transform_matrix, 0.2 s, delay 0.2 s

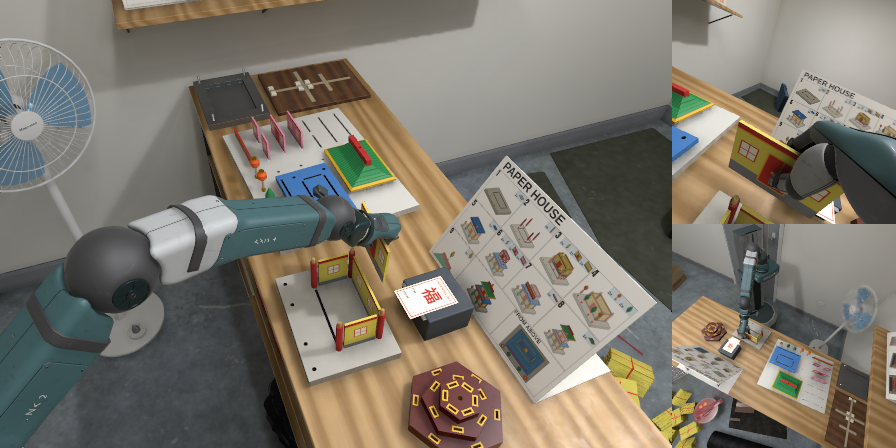R 533 -582 172, 33 5 -94, 24 -97 3, 3, tips 16 38 124, 24 56 125, 7 55 126. Base. Camera -142 -441 928, 69 -6 -72, -8 -100 1
matrix: 0.914 0.237 0.329 0.533 0.232 -0.971 0.055 -0.582 0.332 0.026 -0.943 0.172; gripper: 0.003; thumb: 0.016 0.038 0.124; index: 0.024 0.056 0.125; middle: 0.007 0.055 0.126
base: 0.000 0.000 0.000

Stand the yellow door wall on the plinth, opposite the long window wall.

matrix: 0.911 0.250 0.327 0.483 0.251 -0.967 0.042 -0.514 0.327 0.044 -0.944 0.194; gripper: 0.000; thumb: 0.016 0.039 0.124; index: 0.024 0.054 0.125; middle: 0.007 0.054 0.125
